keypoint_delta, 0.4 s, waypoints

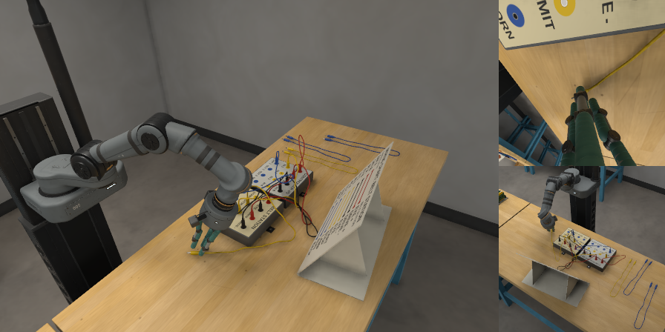R -197 797 739, -45 89 3, 89 45 -6, 24. Base. Camera 832, -3 56 83, 100 5 0

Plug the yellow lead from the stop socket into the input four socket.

R491518501495496500494498500 B500500500
